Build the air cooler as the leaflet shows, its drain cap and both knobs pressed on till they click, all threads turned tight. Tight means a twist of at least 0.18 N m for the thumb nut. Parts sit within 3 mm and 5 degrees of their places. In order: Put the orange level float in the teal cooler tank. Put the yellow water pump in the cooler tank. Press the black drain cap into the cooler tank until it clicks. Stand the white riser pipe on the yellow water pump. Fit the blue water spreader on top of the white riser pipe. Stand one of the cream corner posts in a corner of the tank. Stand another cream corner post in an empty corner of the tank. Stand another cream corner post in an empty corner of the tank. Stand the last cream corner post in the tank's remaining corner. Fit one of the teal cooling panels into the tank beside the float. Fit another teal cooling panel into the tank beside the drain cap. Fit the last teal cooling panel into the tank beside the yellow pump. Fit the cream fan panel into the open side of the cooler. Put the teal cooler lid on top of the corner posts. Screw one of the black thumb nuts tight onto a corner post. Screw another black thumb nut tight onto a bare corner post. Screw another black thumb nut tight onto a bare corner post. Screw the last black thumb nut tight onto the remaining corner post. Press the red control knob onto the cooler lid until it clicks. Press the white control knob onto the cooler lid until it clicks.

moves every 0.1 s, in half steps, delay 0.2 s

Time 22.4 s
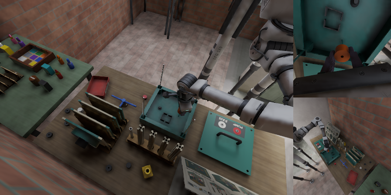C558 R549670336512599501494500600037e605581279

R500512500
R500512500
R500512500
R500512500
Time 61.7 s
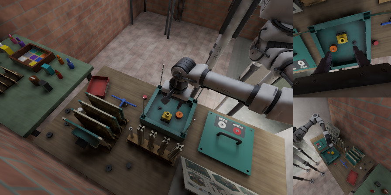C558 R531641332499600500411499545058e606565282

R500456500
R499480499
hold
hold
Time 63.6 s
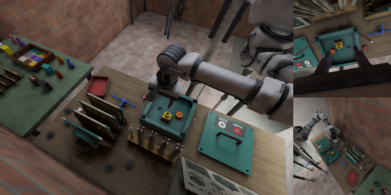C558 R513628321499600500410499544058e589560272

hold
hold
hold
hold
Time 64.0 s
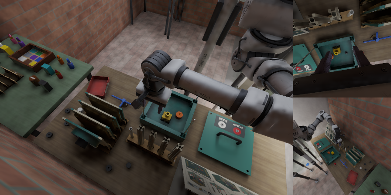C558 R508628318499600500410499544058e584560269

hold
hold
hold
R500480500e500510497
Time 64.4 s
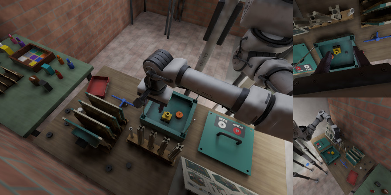C558 R508628318499600500410499544058e584560269

R497460494500498500500e500518494
R491450484500492500500e502508496
R483452470500488500486
R470474449500480500500
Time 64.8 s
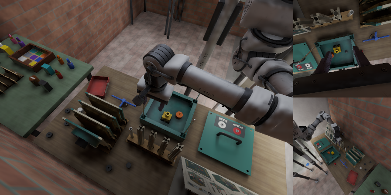C558 R507621317499600500409499542058e585562268

R461502430500470500500
R453524419500464500500
R450534413500462500500
R449540411499462499500
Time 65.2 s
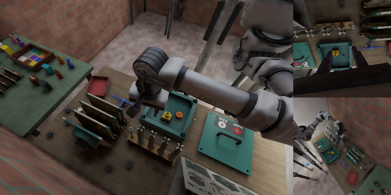C558 R500620303499600500403499524044e584562268

R451544414499462499500
R455550424499462501500
R460558433499462501500e478538496
R467566443499462501500
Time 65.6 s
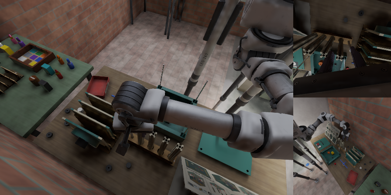C558 R490629286500600500400500496044e579567268

R471574451500460500500
R476580462499460501500
R483588472499462501500
R489596483499462501500
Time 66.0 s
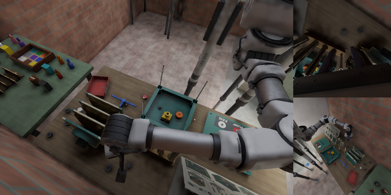C558 R484644275500600500405500468044e574575267

R495604491500462500500
R497604497500464500500
R499596499500466500500
R500574500499474501500
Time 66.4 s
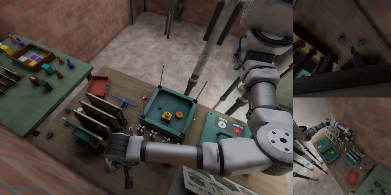C558 R482665272500600500417500444044e571585267

R501552501499482501500
R501526501500490500500
hold
hold
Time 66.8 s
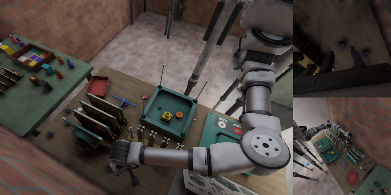C558 R482677272499600500426500432044e569591267

R500500500
R500502500
R501512499
R501524499
R500536497
R500544497
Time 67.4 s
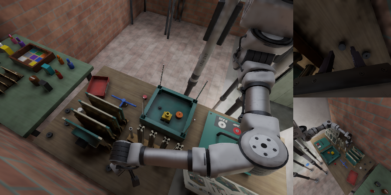C558 R482679272499600500426500432044e569593268

R500538500
R500530503
R500516500
R500508497500500500466
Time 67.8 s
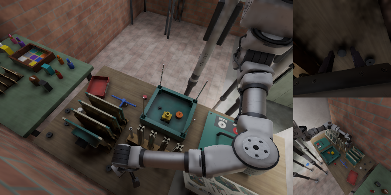C558 R482686272499600500426500432044e568597268

hold
hold
hold
hold
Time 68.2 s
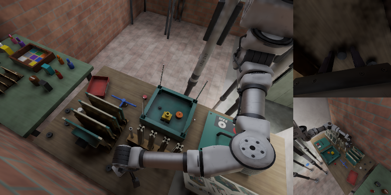C558 R482688272500600500426500432030e568598268

hold
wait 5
R501500501
hold
hold
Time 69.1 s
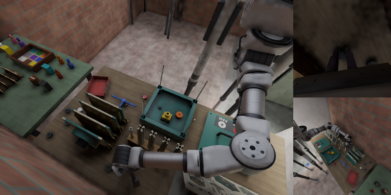C558 R482688272499600500426500432019e568598268

hold
R500480500
R500456500
R500428500
R501408501
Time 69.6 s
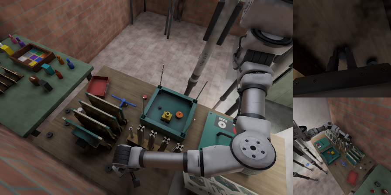C558 R482685272499600500426500432019e569595268

R500394500
R500390500
R500388500
R500388500
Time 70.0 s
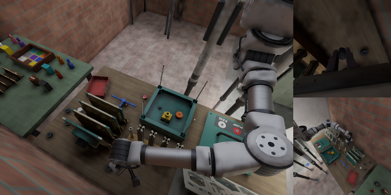C558 R483666272499600500426499432019e571584267

R501394499
R501402499
R500424500e503468506
R499448501e501482504
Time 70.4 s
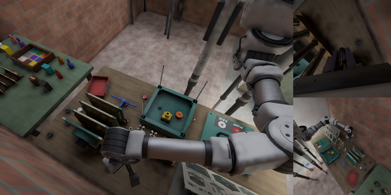C558 R483643272499600500426500432019e573572268

R500476500
R500492500
hold
hold
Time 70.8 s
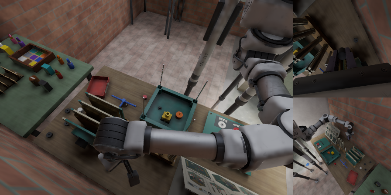C558 R483633272499600500426500432019e574570269

B498499500
B492494500
B484487500
B475480500
R498498504497500500500 B467474500
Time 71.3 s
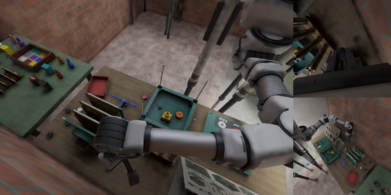C558 R482634274499600501426500432019e573570273

B460469500
B455464500
B451461500
R500500500 B449459500
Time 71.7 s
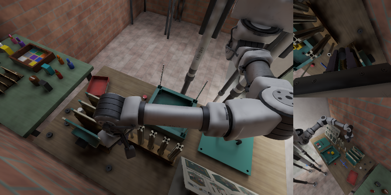C558 R479633292499600500426499432019e569569292

B448458500
B448458500
B449459500
B452462500
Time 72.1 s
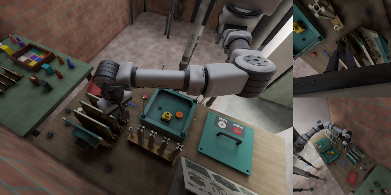C558 R473633319499600499426499432019e563569320

B457466500
B463471500
B469476500
B477482500
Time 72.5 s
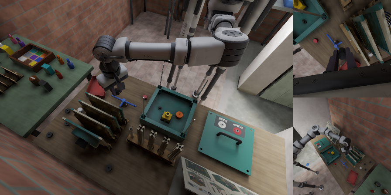C558 R468633344499600499426499432019e558569343

B486488500
B494495500
hold
hold
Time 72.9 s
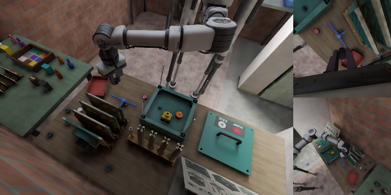C558 R466633355499600499426499432019e557569352

hold
hold
R503484500
R510470499
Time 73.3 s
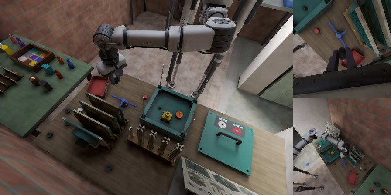C558 R466633354499600500427499432019e557569351

R527478497500496500500
R547500495500494500500
R571526492500492500500
R587542491500490500500
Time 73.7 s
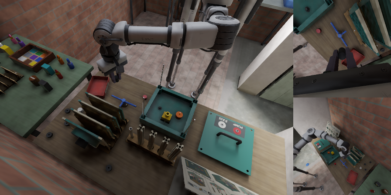C558 R470630354499600499428499431019e562567351

R597550490501490499500
R600552490501490499500
R602554490500488500500
R602556490500488500500
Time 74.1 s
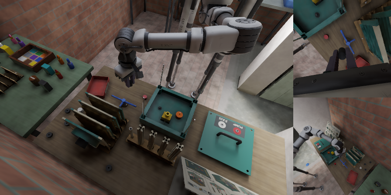C558 R488638353499600499432499426019e580568348

R600558490501488499500
R595564491501490499500e586526505
R582576492500492500500e575536505
R570588493500492500500
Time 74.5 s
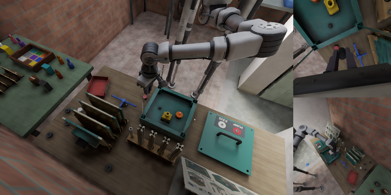C558 R509650351499600500439499421019e600571348

R548596494500494500500
R529596496500496500500
R513578499
R504554502
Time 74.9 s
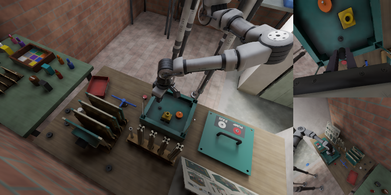C558 R522669349499600500443499418019e608581348

R500526500
hold
hold
R500500500
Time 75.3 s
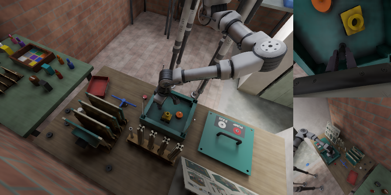C558 R523679349499600500443499418020e607585348

hold
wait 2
R500500497
hold
hold
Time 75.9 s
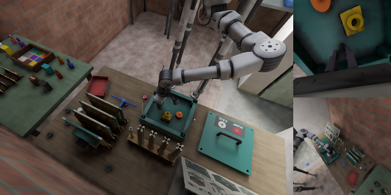C558 R523679349499600500443499418022e607585348

hold
R500502500
R501506501
R503510500
R501510499
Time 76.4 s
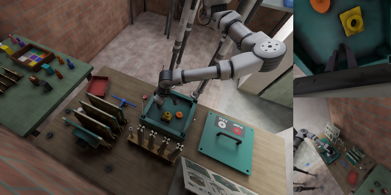C558 R523680349499600500443499418022e607585348

R500510500
R500512500
R500512500
R500512500
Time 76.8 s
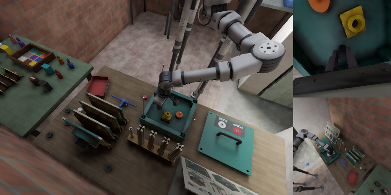C558 R523682349499600500443499418022e607587348

R500512500
R500512500
R500512500
R500512500
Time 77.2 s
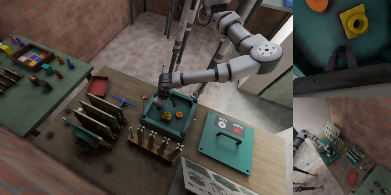C558 R523684349499600500443499418022e606588347

R500512500
R500514500
R500518500
R500520500
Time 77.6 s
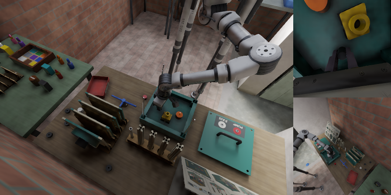C558 R523685349499600499443499418022e606589347

R500524500
R500526500
R499502499
hold
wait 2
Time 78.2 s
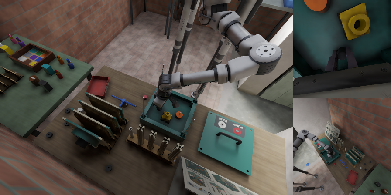C558 R523685349500600500443499418022e606589347

hold
hold
R500500500
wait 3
R500500500500500500514
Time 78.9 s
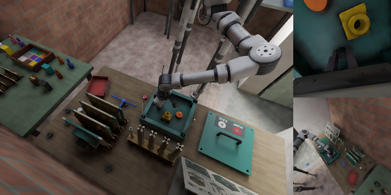C558 R523685349499600500443499418022e606589347

hold
hold
hold
hold
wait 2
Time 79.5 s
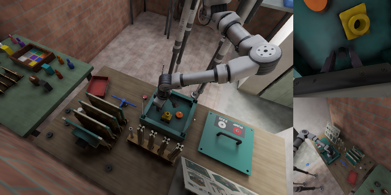C558 R523685349499600500443499418036e606589347

R500488500
R500470500
R500442500
R500416500500498500500
R500398500500496500500
R500390500501494499500
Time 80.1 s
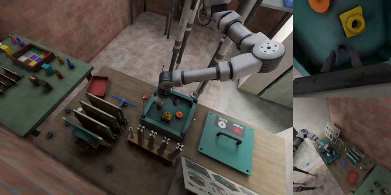C558 R523677349499600499443499418036e608582348

R500388500
R499388499500496500500
R493390490500496500500
R482392481500494500496
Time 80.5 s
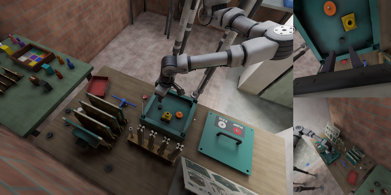C558 R523654349499600500446499416036e611569352

R470402465501494499500
R456416449501494499500
R442436434500494500500e443492488
R435458424
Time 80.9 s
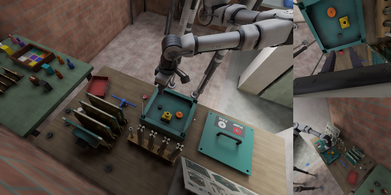C558 R519632344500600500450500414036e607560354

R430478418500496500500
R427490415500494500500
R426500413
R427506412497496500500
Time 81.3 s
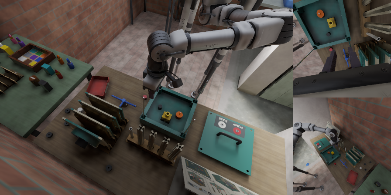C558 R505623327500600500453500412032e591562350

R431522416497496500500
R438542427497496500500
R453566443
R469586460499498501500
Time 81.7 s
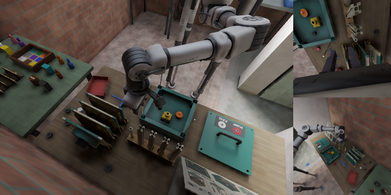C558 R491625310500600500455500410032e571569348

R485584478499498501500
R495566491
R499538499
R500516500
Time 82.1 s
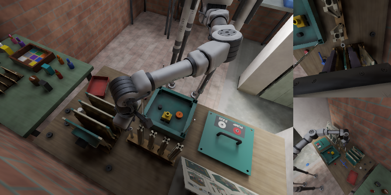C558 R485641303500600500457500410032e564578348

hold
hold
R500502500
R500514500
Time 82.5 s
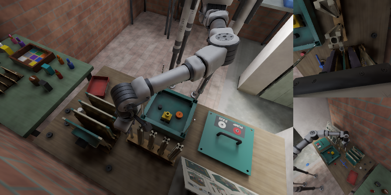C558 R485644303499600500457499410032e564579347

R501528499
R501540499
R501546499
R501542501
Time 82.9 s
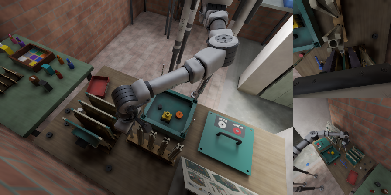C558 R485650302499600500457499410032e564582347

R501534501
R500518500
R500508500500500500476
hold
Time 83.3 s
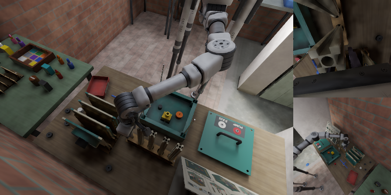C558 R485656303499600500457499410032e564585347

hold
R500500500500498500500
hold
hold
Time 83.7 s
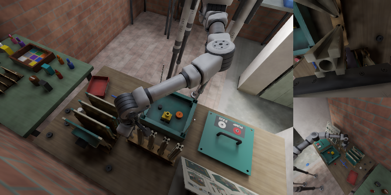C558 R485657303499600500457499410013e564585347

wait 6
R499482501
R499460501
R500438500500504500500
R500426500500510500500
